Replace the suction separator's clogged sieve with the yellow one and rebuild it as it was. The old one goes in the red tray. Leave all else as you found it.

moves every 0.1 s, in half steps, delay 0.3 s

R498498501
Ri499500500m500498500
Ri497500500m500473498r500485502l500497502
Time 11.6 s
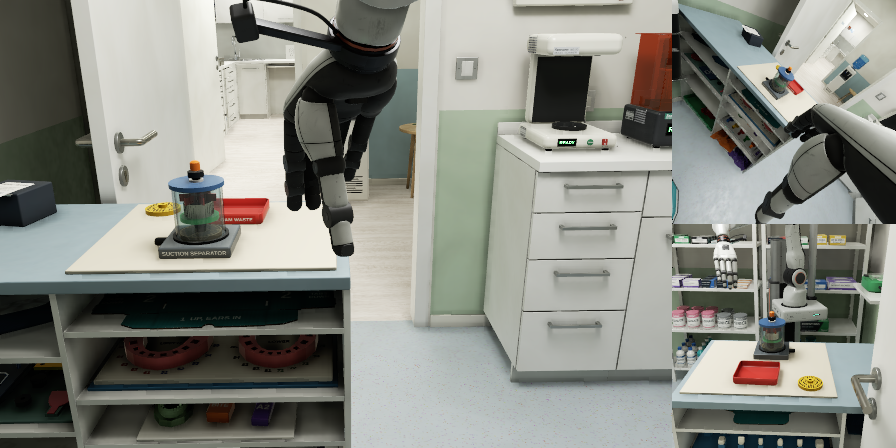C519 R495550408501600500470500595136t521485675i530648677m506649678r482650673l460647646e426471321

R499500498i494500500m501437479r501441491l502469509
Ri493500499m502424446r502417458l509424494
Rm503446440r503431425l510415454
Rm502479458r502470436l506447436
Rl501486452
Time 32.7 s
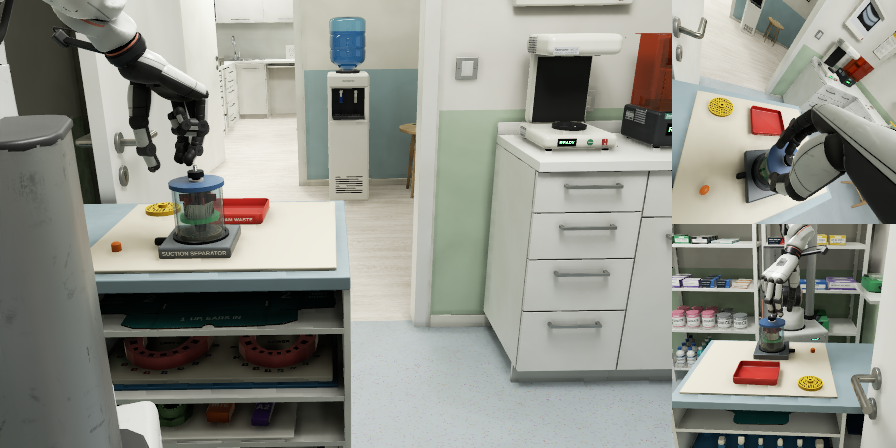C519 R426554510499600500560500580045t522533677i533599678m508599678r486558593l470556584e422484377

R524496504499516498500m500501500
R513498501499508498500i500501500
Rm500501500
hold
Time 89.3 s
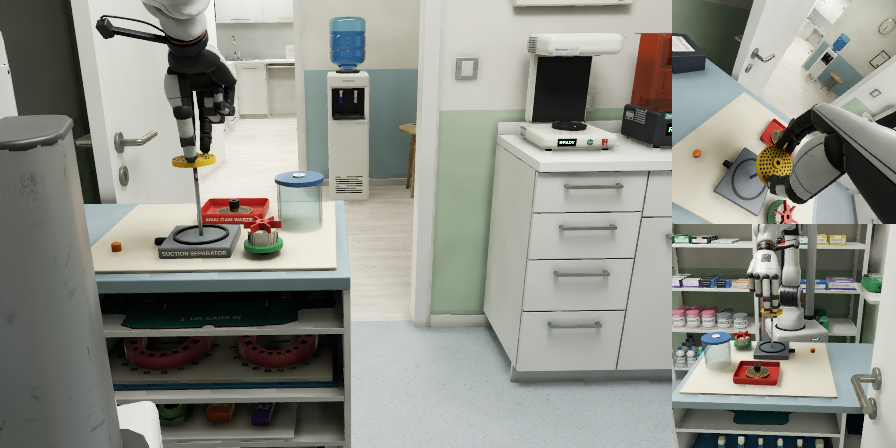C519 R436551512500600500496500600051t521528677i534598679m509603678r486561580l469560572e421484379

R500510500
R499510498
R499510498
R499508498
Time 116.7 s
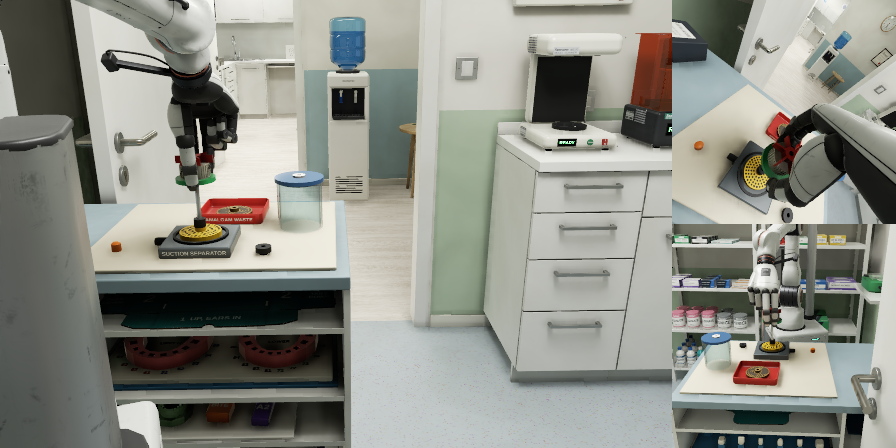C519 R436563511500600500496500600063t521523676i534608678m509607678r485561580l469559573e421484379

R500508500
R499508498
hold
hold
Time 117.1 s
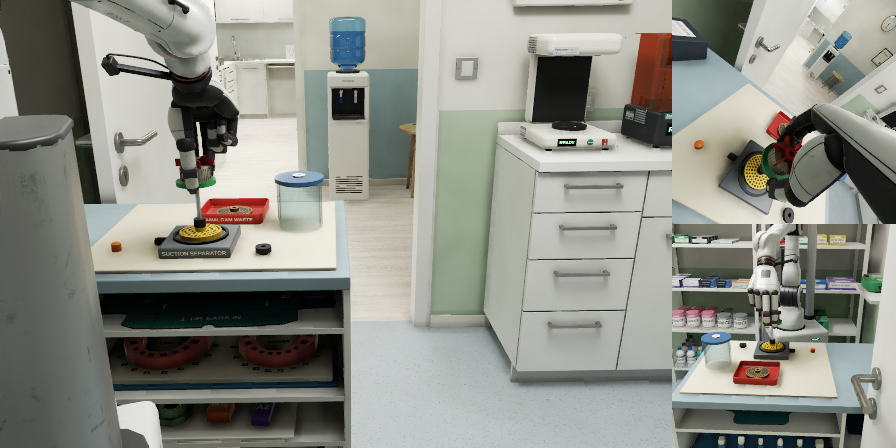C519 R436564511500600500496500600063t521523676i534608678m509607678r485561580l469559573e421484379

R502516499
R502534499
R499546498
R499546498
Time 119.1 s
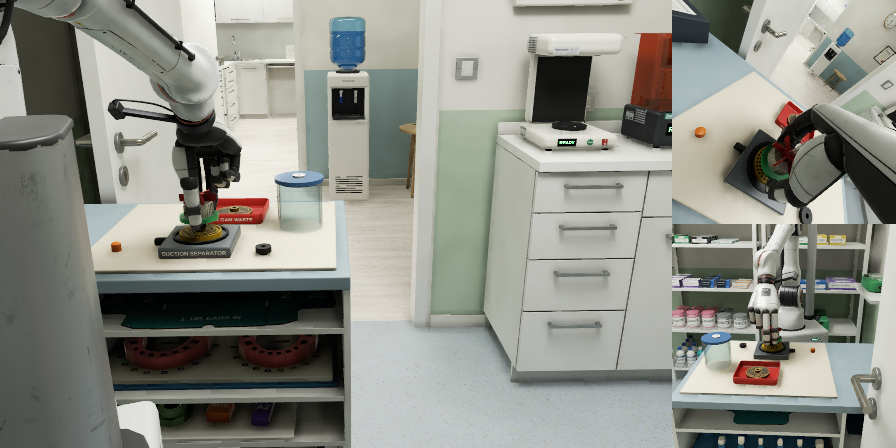C519 R436581511500600500496500600067t522521676i534609678m509608678r485561580l469559573e422484383

R500432500t500484500i499516500m500517500r500499507l501497508
R502420501i499513500m500513500r500499504l500500505
R512426507r500500503l501500503
R525444516m500503500r500500503l501500502
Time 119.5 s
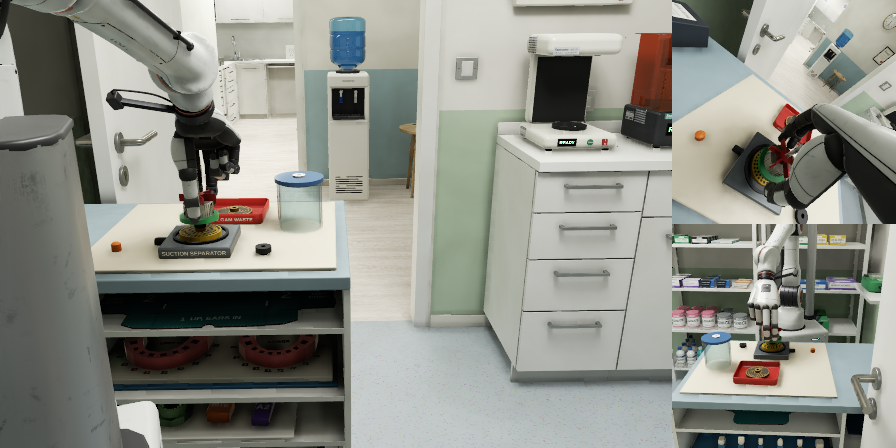C519 R436575511500600500496500600084t521513676i534618678m509618678r486559583l469557575e421484381

R548468531r500500503l501499504
R570484543r500500503l500500503
R584494552
R587496553r500499502
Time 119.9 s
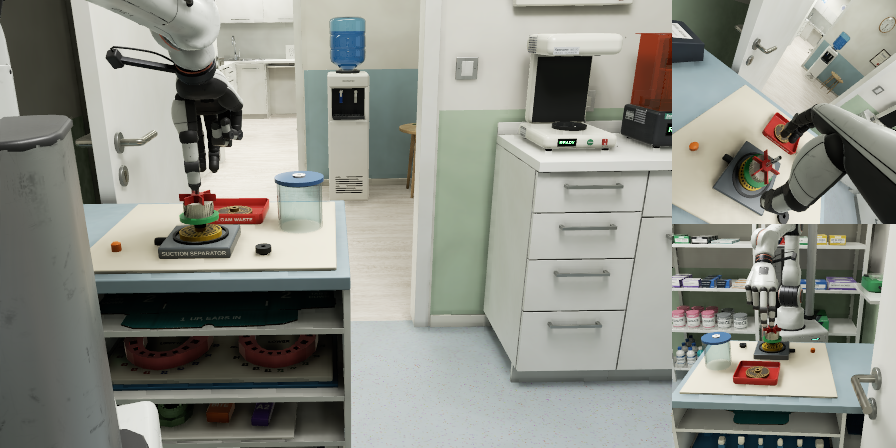C519 R439560513500600501496499600108t521502676i533631678m509631678r486558589l470556581e421484380

R589498555
R589498553
R584498550r500500501
R575500546
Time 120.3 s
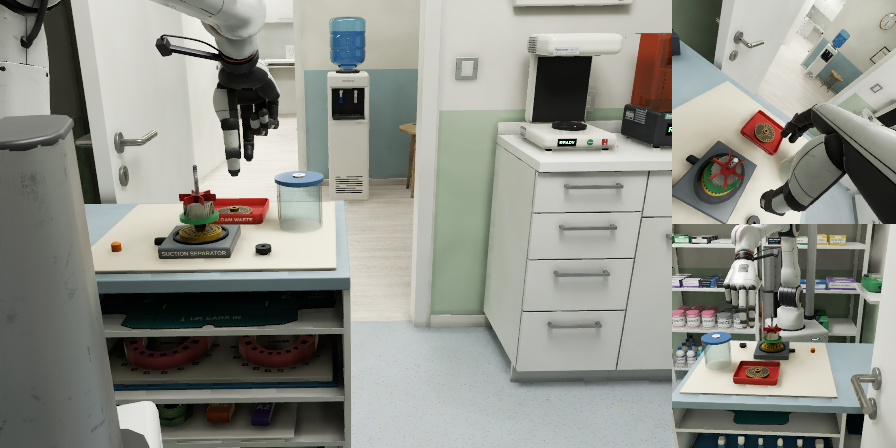C519 R456558523499600499496501600108t521502676i533631678m509631678r486558592l469556584e426485395

R559506536
R544512525
R523516515
R507518504
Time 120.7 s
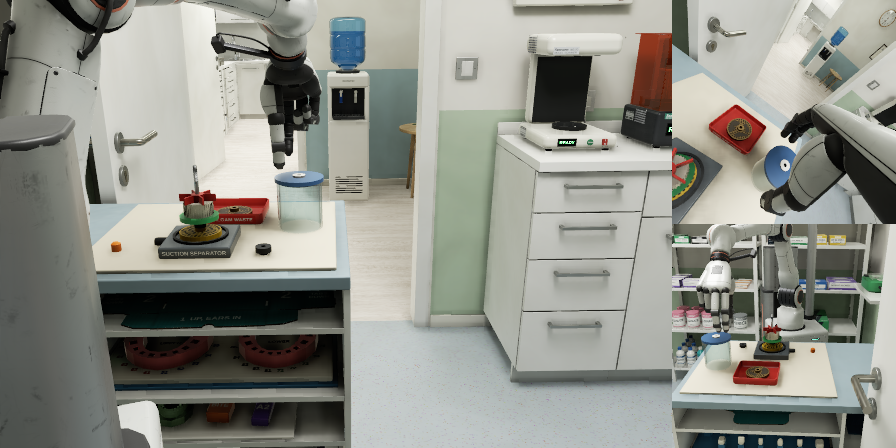C519 R475558535499600499496501600108t521502676i533631678m509631678r486557594l469556584e436490410

R501510498
R499502496
Rl501500500
hold
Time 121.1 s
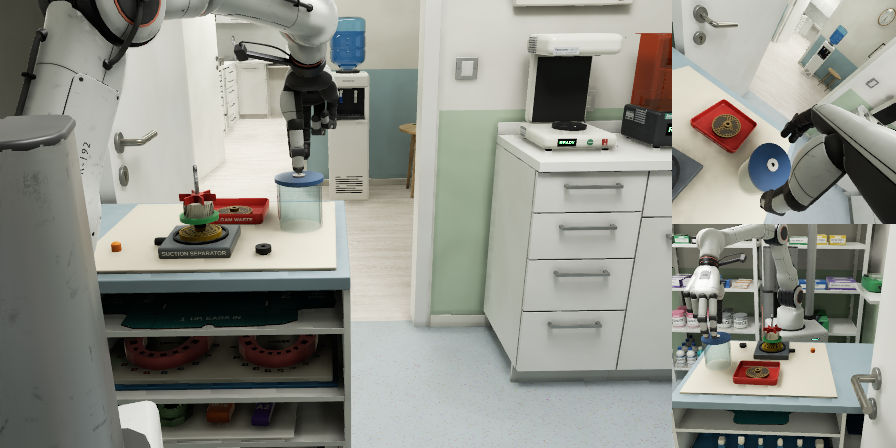C519 R481561539500600499496501600108t521502676i533631678m509631678r486557594l469556584e439493416

hold
hold
hold
hold
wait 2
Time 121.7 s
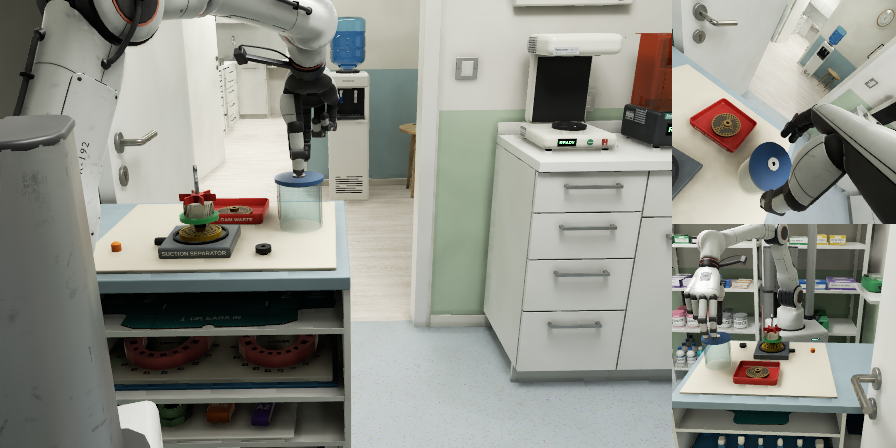C519 R481562539500600500496500600108t521502676i533631678m509631678r486557594l470556584e439493415

hold
R498516499
R498536499
R499548498
R499548498
R499538498
R499524498
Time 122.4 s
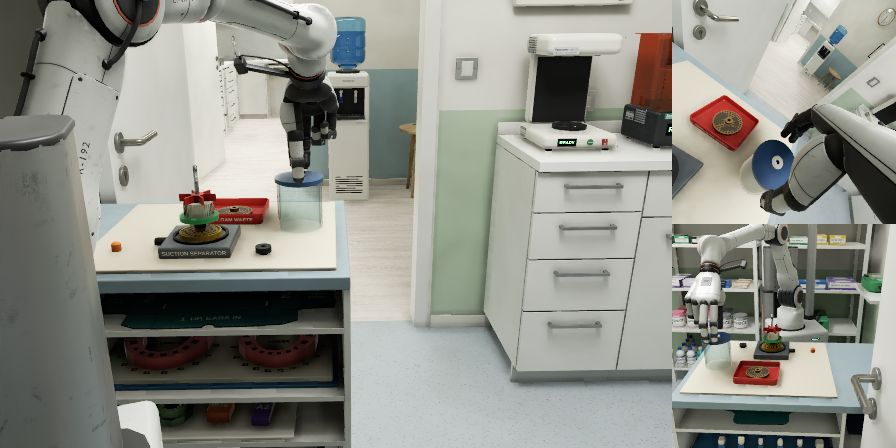C519 R481567539500600500496500600108t521502676i533631678m509631678r486557594l470556584e439493416

R499508498
hold
hold
Rt500505500i500498500m500497500
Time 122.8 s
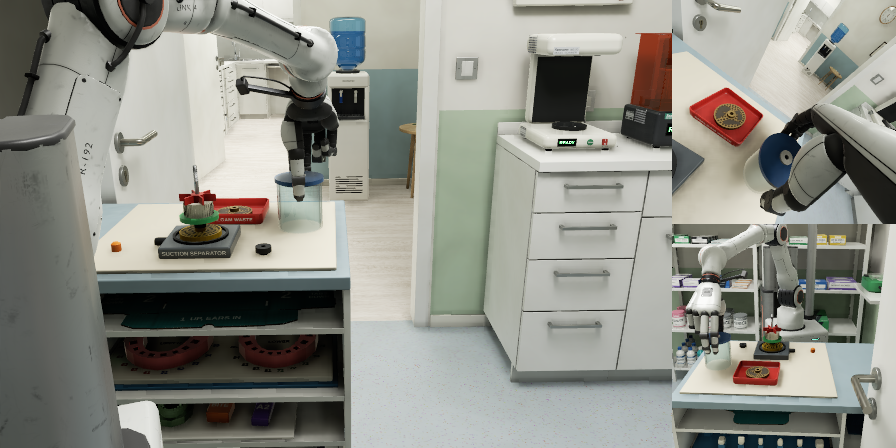C519 R481575539500600500496500600108t521502676i533631678m509631678r486557594l470556584e440493417

Rt500507500i500495500m500495500
Rt500507500m500495500
Rt500506500i500495500m500495500
Rt500506500i500495500m500495500
Rt500501500i500495500m500495500
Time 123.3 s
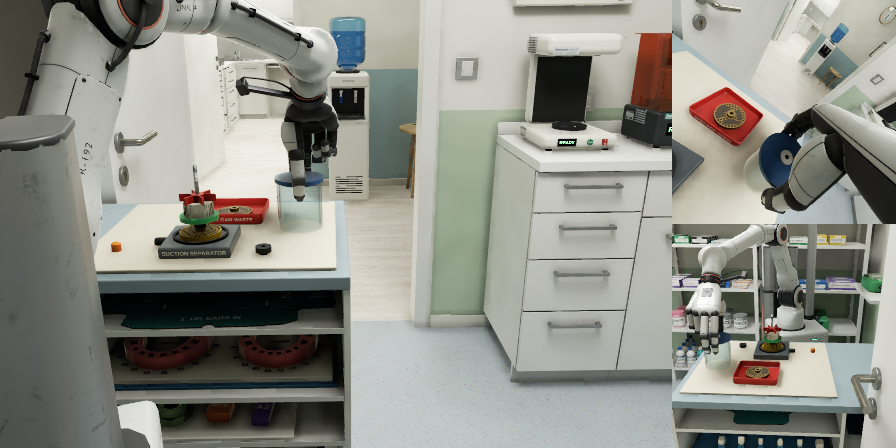C519 R481575539500600500496500600099t522507676i533628678m509627678r486557594l470556584e440493417

Ri500495500m500495500
Ri500495500m500495500
Ri500495500m500495500
Ri500495500m500495500
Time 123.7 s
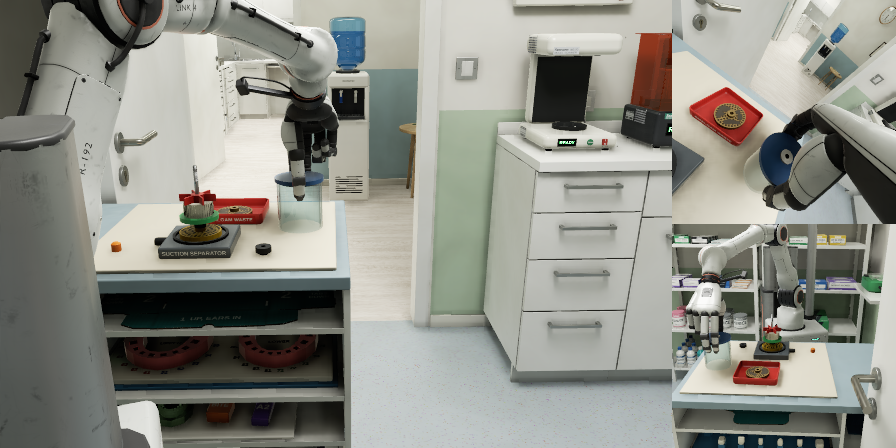C519 R481575539500600500496500600091t522510676i533622678m509621678r486557594l470556584e440493417

Rt500503501i501500500m500499500
Rt500508501i500498500m500498500r500500499l500500499
Rt500514500i500496500m500496499r500500496l500500496
Rt501517500i499493500m500493499l501501496
R498494499t501515499r500500496l501501496
R497476497t501515499r500500496l501501496
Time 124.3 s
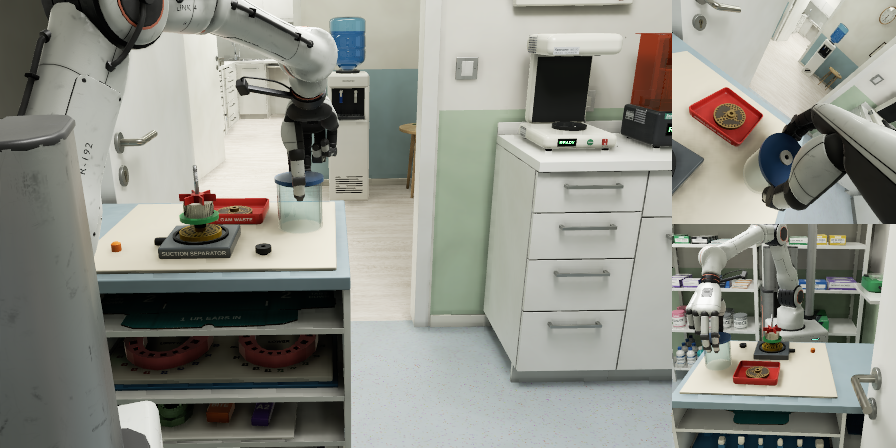C519 R481575539500600500496500600087t521509677i534618678m509617678r486557594l470556584e440493417

R492452494i499492499r500500496
R474428482r500501496l500501497
R453416471r500501496l500501497
R438414461
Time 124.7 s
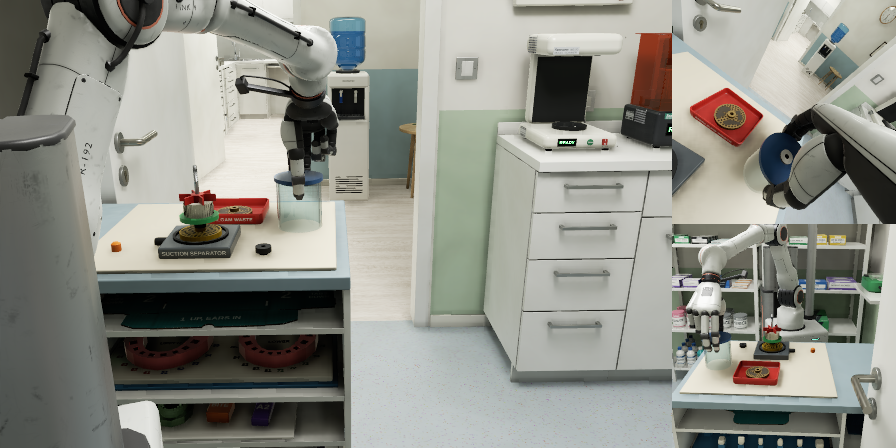C519 R481573539500600500496500600085t522511677i534618678m509617678r486557588l470557579e440493416

R432420456r500501496l500501497
R432422454
R430420455498498501500
R427420453r499502498l500501499
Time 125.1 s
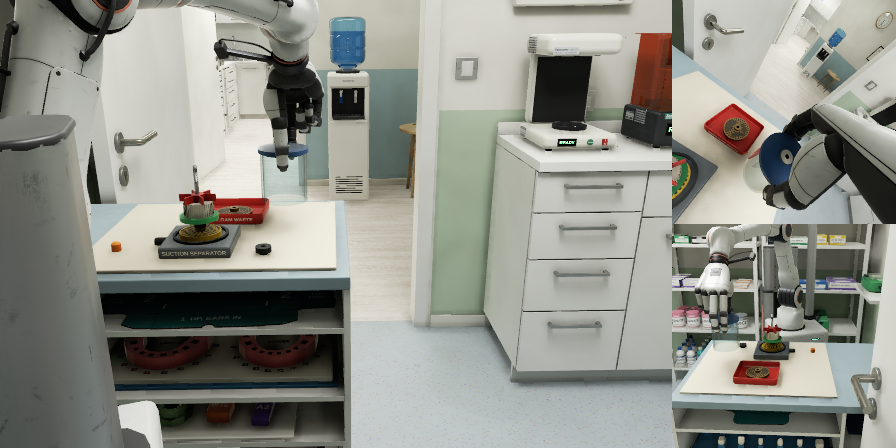C519 R472557534500600501497499600085t522511677i533618678m509617678r486558583l470558575e434489408

R427426453
R425444452
R422464451
R430482457
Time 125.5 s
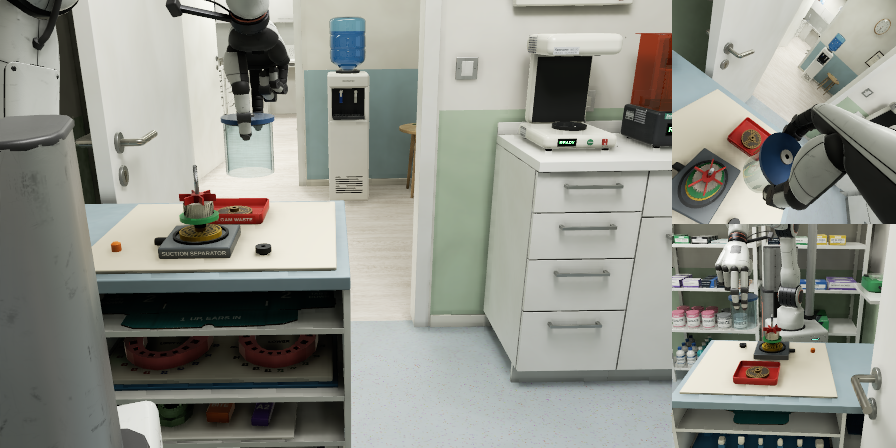C519 R457540524501600501496499600085t522511676i533617678m509617678r486559580l469559573e426485395

R443494464
R465506476
R482510488
R495506495
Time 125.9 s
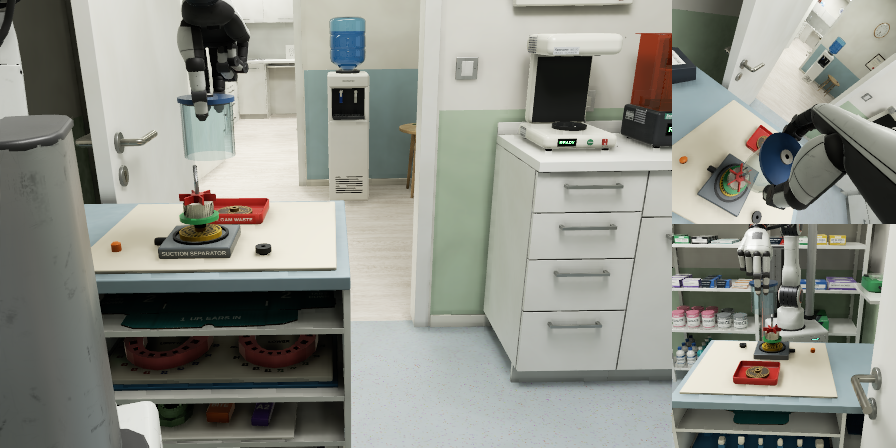C519 R441532514501600501496499600085t522511676i533617678m509617678r486560579l469560572e422484382

hold
hold
R500498500
hold
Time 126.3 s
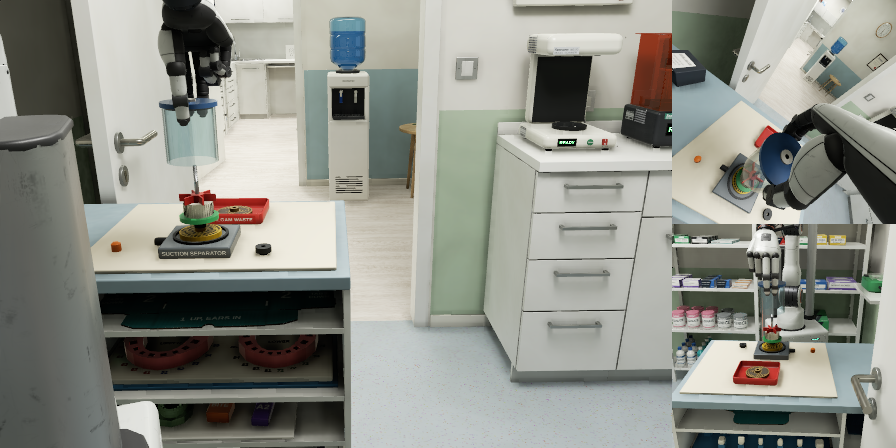C519 R436534511500600500496500600085t522511676i533617678m509617678r486560579l469560572e421484378

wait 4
R502498499
hold
hold
hold
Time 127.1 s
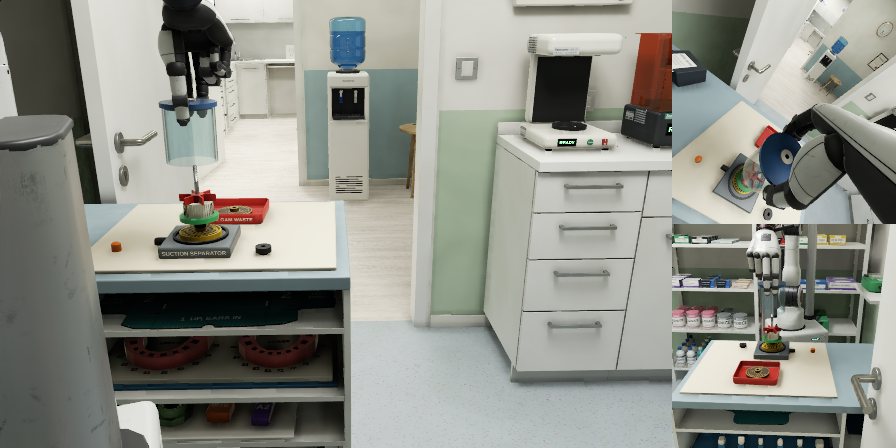C519 R436534511500600500496500600085t522511676i533617678m509617678r486560579l469560572e421484378

R500520500
R500546500
R499568498
R501574498
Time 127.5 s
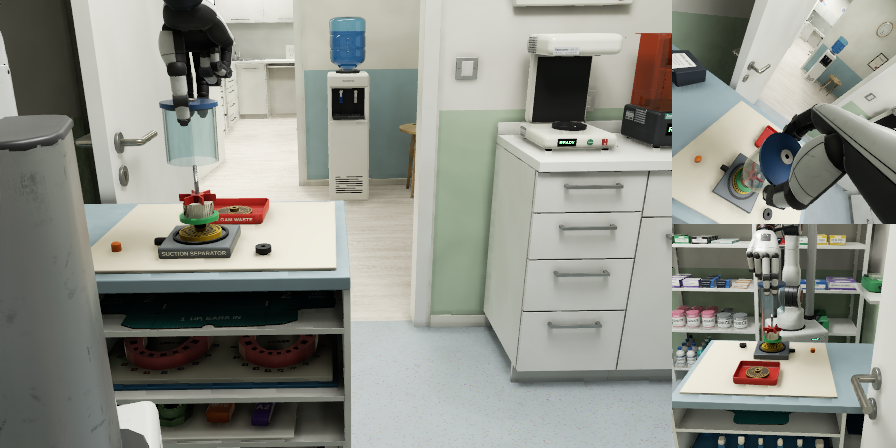C519 R436534511500600500496500600085t522511676i533617678m509617678r486560579l469560572e421484379

R501574498
R502564499
R500542500
R499526498
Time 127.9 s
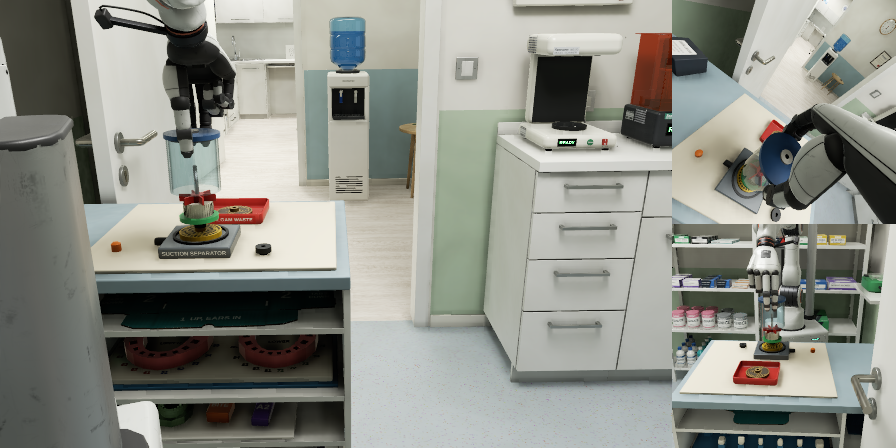C519 R436550511500600500496500600085t522511676i533617678m509617678r486560579l469560572e421484378

R499512498
hold
hold
hold
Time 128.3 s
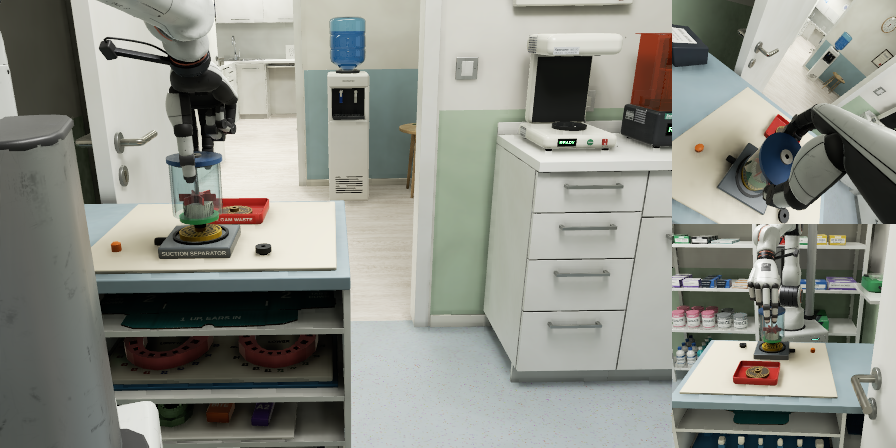C519 R436559511500600500496500600085t522511676i533617678m509617678r486560579l469560572e421484378

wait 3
R499504498
R499510496
R499512498
R499508498
hold
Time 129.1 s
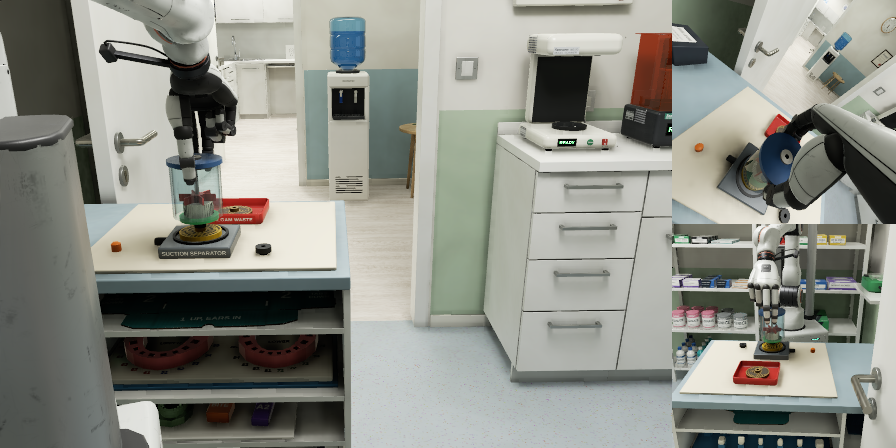C519 R436560511500600500496500600085t522511676i533617678m509617678r486560579l469560572e421484378

R502500499
R502498499
hold
Rt499514499i500493500m500493498r500501500
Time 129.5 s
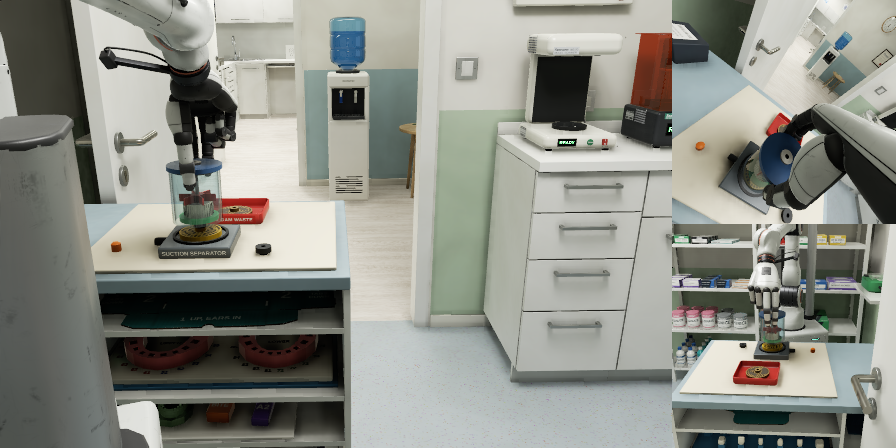C519 R436562511500600500496500600085t522511676i533617678m509617678r486560579l469560572e421484378

hold
hold
R499500498
R499504498
